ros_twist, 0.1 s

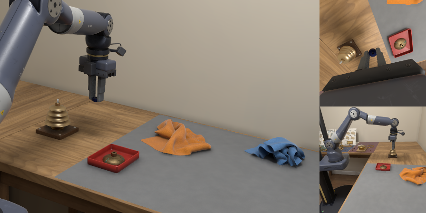R 654 -68 953, 0 0 -100, -37 -93 0, 22. Base. Camera -688 -541 1403, 93 19 -31, 22 -97 8

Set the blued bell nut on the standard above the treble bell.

twist: {linear: {x: 0.050, y: 0.225, z: -0.006}, angular: {x: 0.03, y: -0.02, z: 0.42}}
gripper: {position: 0.002}
cmd_vel: {linear: {x: 0.000, y: 0.000}, angular: {z: 0.00}}
